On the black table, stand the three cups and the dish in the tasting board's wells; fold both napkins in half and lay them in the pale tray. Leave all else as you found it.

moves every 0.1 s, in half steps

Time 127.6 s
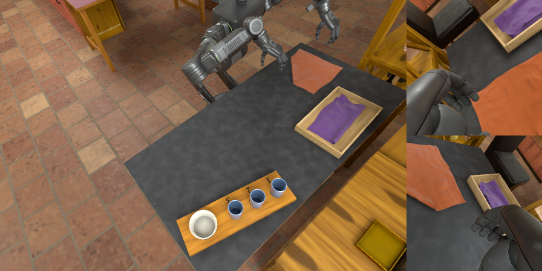C554 R563679475500600500597500476071t515504625i521589625m504589625r487590622l473589609e472658449 L635684518498600502433497574045t515481624i521422625m504421625r487422622l472420609e648637610

L480594443478508483500t500493500i500505500m500503500
L477598442477510481500t499504501i500501500m500502500e513544450
Re498500501 L480592448478510483500e508544450
L482584455481508484500e508544456
L488568470486506491500t500502500i500499500e506544465
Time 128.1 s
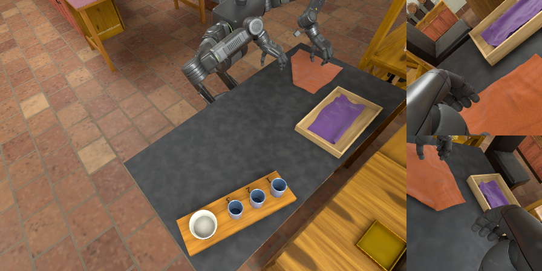C554 R563679475500600500597500476071t515504625i521589625m504589625r487590622l473589609e472658449 L632706504512598486439518577046t515483625i521423625m504423625r487422622l472420609e651647599

L492554484491504495500e503534475
L498544494
L500542500
L501536502
L497526503
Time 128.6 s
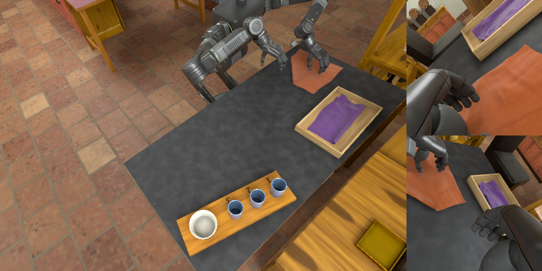C554 R563679475500600500597500476071t515504625i521589625m504589625r487590622l473589609e472658449 L631716502513598483441521578046t515484625i521423625m504423625r487422622l472420609e652655595

L494512502
L491504504
L476500505
L456500509
L435500510t501501500e492496464
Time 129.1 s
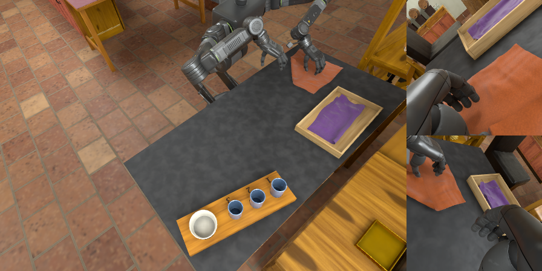C554 R563679475500600500597500476071t515504625i521589625m504589625r487590622l473589609e472658449 L625718503513598483441521578045t514483624i521423625m504423625r487422622l472420609e652656592

L422500514e488496453
L415500514t502502500e482496443
L412500515e480500439
L412500515t502503500e473500431
L414500517e470504430
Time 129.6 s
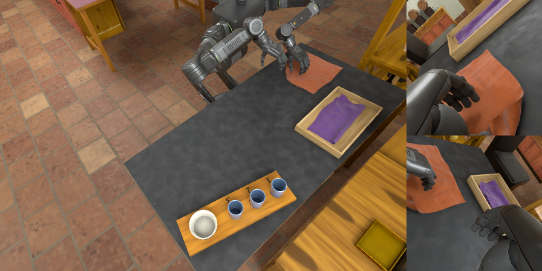C554 R563679475500600500597500476071t515504625i521589625m504589625r487590622l473589609e472658449 L605718506513598483441521578044t515482624i521423625m504423625r487422622l472420609e648655579

L414500517t502503500e462504425
L413500515t502504500e459506424
L413500515t502504501e452508422
L418502515e449510425
L434500513t501504501
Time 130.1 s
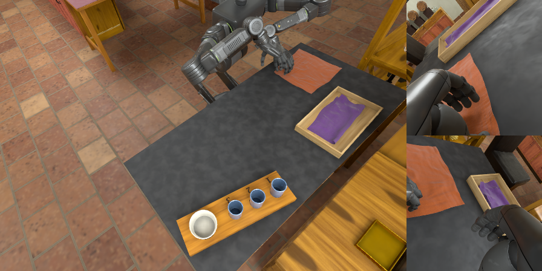C554 R563679475500600500597500476071t515504625i521589625m504589625r487590622l473589609e472658449 L585718509513598483441521578043t514481624i521423625m504423625r487422622l472420609e638656561

L452502508t502505501
L472502505t502507501
L484500504t503507501
L494492502
L499478503t504508500
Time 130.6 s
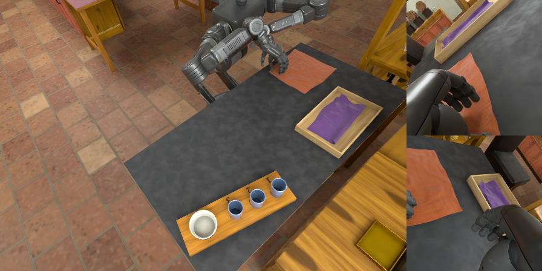C554 R563679475500600500597500476071t515504625i521589625m504589625r487590622l473589609e473658449 L580717509513598484441521578048t516485625i521423625m504423625r487422622l472420609e633657555

L511450506
L529428512501498502500t500503499i500497500m500497500r500497500l500497500
L560424526503498503500t498505500i500491500m500491500r500491500l500491500e549456580
L584438540506498504500t498507500i500488500m500488500r500488500l500489499e569464615
L603448550507496506500r500491500e569476638
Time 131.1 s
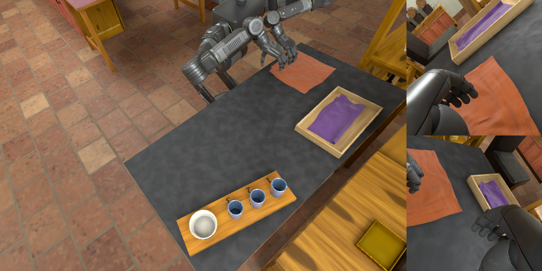C554 R563679475500600500597500476071t515504625i521589625m504589625r487590622l473589609e473658449 L592703515511598486439517578066t516494625i521413625m504413625r487412622l472411609e642650569

L606452551507496506500e562490647
L606454551509496505500e550498650
L606452551509498505500e533500650
L606454551507496506500e522504648
L606454551507496506500e509506638
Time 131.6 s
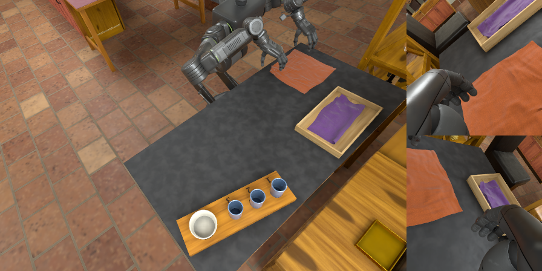C554 R563679475500600500597500476071t515504625i521589625m504589625r487590622l473589609e472658449 L617692527506600493436509576071t515496624i521410625m504411625r487410622l472409608e652649605

L606452551507496506500
L604452551509498505500
L601456549509498505500
L590460544508498503500
L571468534505498502500
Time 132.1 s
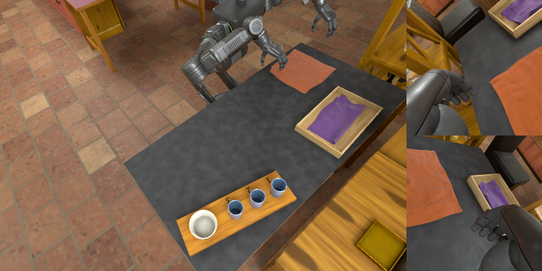C554 R563679476500600500597500476071t515504625i521589625m504589625r487590622l473589609e472658449 L639683538501600498435502576071t515496624i521410625m504411625r487410622l472409608e650652630

L548478524503498503500
L524488512
hold
hold
hold
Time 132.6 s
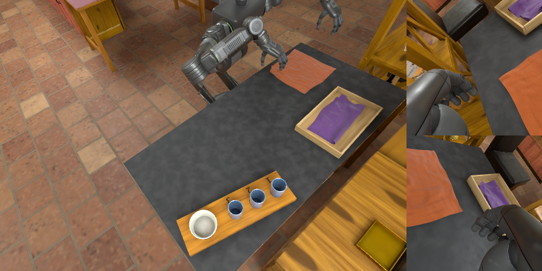C554 R563679475500600500597500476071t515504625i521589625m504589625r487590622l473589609e472658449 L645680541500600500434500575071t515496624i521410625m504411625r487410622l472409608e649653633

hold
hold
L498500501
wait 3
R509508507500506500500 L495510498
R521522515499512498500 L491524493499502498500
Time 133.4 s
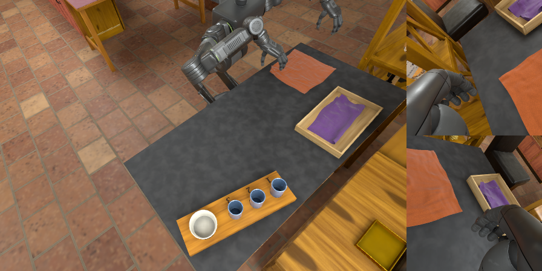C554 R563679476500600500597500475071t515504625i521589625m504589625r487590622l473589609e473658449 L645681541500600500434500575071t515496624i521410625m504411625r487410622l472409608e649653633

R541542529499524498500 L483544485499506498500
R556554538499532498500 L479558480497508499500e504514488
R567566545499538498500 L475574473497510499500e507518484
R570570548497540499500 L471582470497510497500
R571572549497542497500 L469584471497510497500
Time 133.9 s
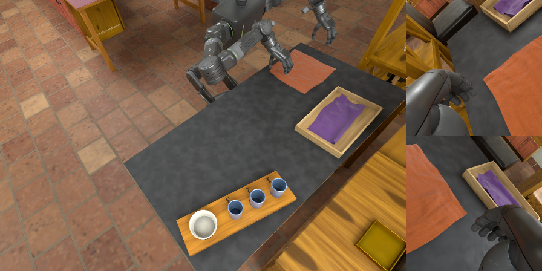C554 R574691483501600499589499454071t515504625i521589625m504589625r487590622l473589609e495657445 L641693536501600499438502578071t515496624i521410625m504411625r487410622l472409608e651657630

R571570549497542497500 L473578474497508497500
R563568544499538496500 L478564483497506499500
R551562536499534496500 L485550489497504499500
R534554525499524498500 L491540495
R519546516499514498500 L494536496
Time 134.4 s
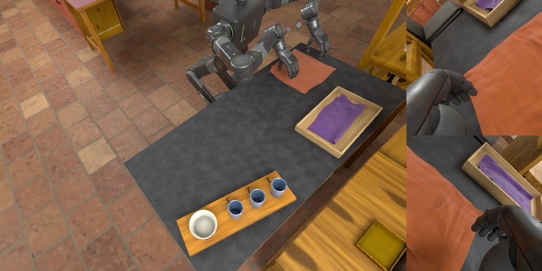C554 R590707493502600497570496429071t515504625i521589625m504589625r487590622l473589609e525661449 L636710531502600497443504582071t515496624i521410625m504411625r487410622l472409608e653664625

R509542507 L495534498
R503542503 L495534498
R500538500 L497530499e500508496
R498534501 L498526501
R496520501 L498514501
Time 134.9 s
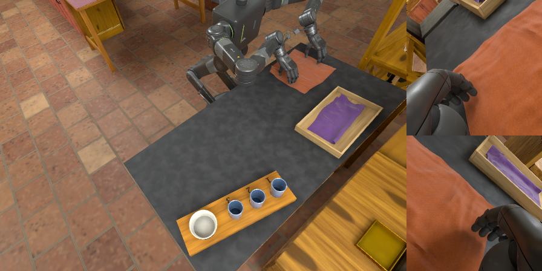C554 R592719495502600497568496427071t515504625i521589625m504589625r487590622l473589609e528667450 L636719530502600497443504582071t515496624i521410625m504411625r487410622l472409608e653667625

hold
hold
R497504499
hold
R499504498i500499500r500497500l499499501 L500504500t500497500i500501500m500501500r500505500l500504501
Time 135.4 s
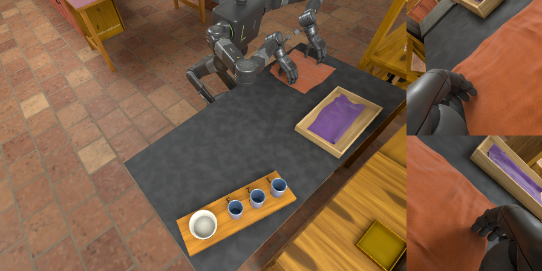C554 R592719495502600498568497427070t514504625i521589625m504589625r487590622l473589609e528668450 L636719530502600497443504582071t515496624i521410625m504411625r487410622l472409608e653667624

R501504497t501506500i500496500m500498500r500494500l499496501 L501504497t501492500i500504500m500502500r500506500l500505501
R502502495t501501500i500497500r500499500l500497500 L502502495t500495500i500505500m500505500r500504500l500504501
R503502492t501504500i500496500m500495500r500498500 L504502494t501491500i500503500m500502500r500503500l500503500
R505502491t501505500i500495500m500495500r500497500l500498500 L505502491t501498500i500502500m500502500
R505502491497500497500m500495500 L507502491t501497500r500504500l500503500
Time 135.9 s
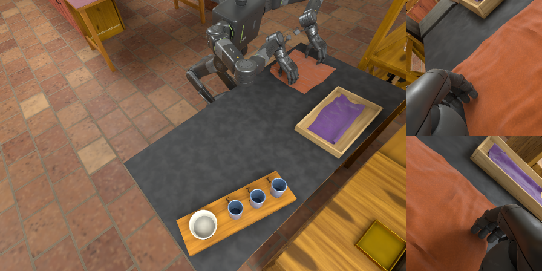C554 R593719494502600498568497427069t515501624i521584625m504585625r487585622l473586609e527668450 L636719529502600497443503582068t515497624i521415625m504414625r487416622l472415609e653667624

R505502491t500502500i500495500m500495500r500495500l500496500 L507502491497500499500t501490501i500504500m500502500r500504500l500503500
R506502489t501506501i500499500m500499500r500494500l500495500 L505502491t500497500i500502500r500502500
R506502489t501513501i500496500m500499500 L505502490497500497500i500505500m500505500r500504500l500504500
R506504489t501503500i500496500m500496500 L506504489i500505500m500505500
R506504489i500495500m500495500r500496500l500496500 L507504491i500505500m500505500r500505500l500505500
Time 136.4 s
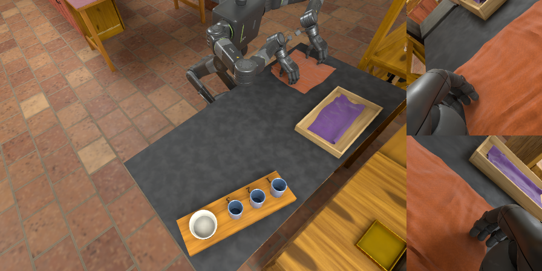C554 R594719493503600497568496427065t514500624i521578625m504581625r487578622l473580609e527668450 L637719528503600496443504582065t514500624i521420625m504419625r487421622l472420609e653667622

R506504489t501502500i500496500m500495500 L507504491t501497500i500505500m500505500r500504500
R506504489i500495500m500495500r500495500l500496500 L507504491i500505500m500505500r500505500l501505500
R506504489497500497500i500496500m500495500l500497500 L508504488i500505500m500505500r500504500
R506504489t500503500i500495500m500495500r500495500l500495500 L508504488497500497500i500505500m500505500r500505500l500505500
R506504489i500496500m500495500 L506504489t500497500i500505500m500505500l500503500
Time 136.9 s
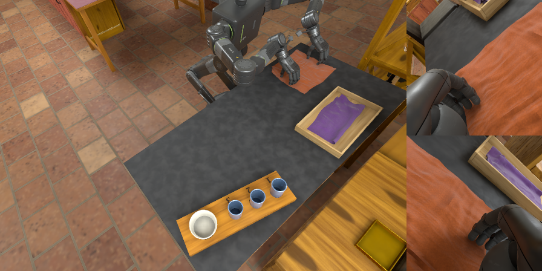C554 R595719491503600497568495427061t515497624i521572625m504573625r487572622l472575609e526668450 L638719526503600496443504582059t515501624i521427625m504426625r487427622l473426609e654667621

R508504488t500510501i500498500m500499500r500496500l500496500 L507504491i500505500m500505500r500505500l500505500
R508504488t500503501i500499500m500498500l500498500 L509506490i500504500m500505500l500503500
R508504488i500496500m500495500r500495500l500495500 L508506488t501497500i500505500m500505500r500505500l500505500
R506504489497502497500 L506506489m500505500
R506504489t500503501i500495500m500495500r500495500l500495500 L506504489t500497501i500505500m500505500r500505500l500505500
